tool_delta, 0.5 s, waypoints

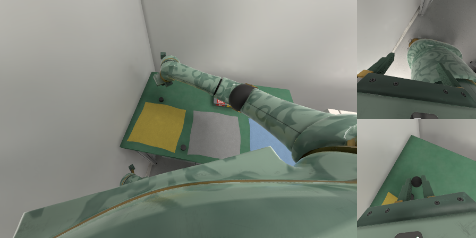R -88 487 503, -27 82 51, 87 -1 49, 26. L -204 792 -2, 0 100 0, 97 1 24, 110. Base. Camera 1351, 0 88 48, 100 0 0

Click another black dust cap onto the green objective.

R469566454490500515475 L500500500
